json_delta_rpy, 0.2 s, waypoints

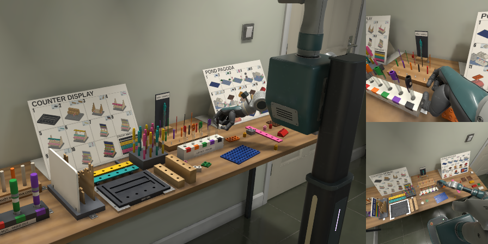R 508 -91 74, 5 61 -79, 100 3 9, 6, tips 18 32 107, 18 62 108, 7 44 74, -10 40 66, -21 39 60. Base. Camera -709 1152 785, 71 -60 -37, -64 -77 4

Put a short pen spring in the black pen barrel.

{"arm": {"position": {"x": 10.9, "y": -1.1, "z": -0.2}, "rotation": {"roll": -10.7, "pitch": 0.0, "yaw": 11.1}, "grip": 0.05, "thumb": {"thumb_x": 0.0, "thumb_y": -0.2, "thumb_z": -0.1}, "index": {"index_x": -0.1, "index_y": -1.8, "index_z": -0.5}, "middle": {"middle_x": 0.0, "middle_y": 0.0, "middle_z": -0.1}, "ring": {"ring_x": -0.1, "ring_y": 0.0, "ring_z": 0.2}, "little": {"little_x": 0.0, "little_y": 1.0, "little_z": -0.5}}}
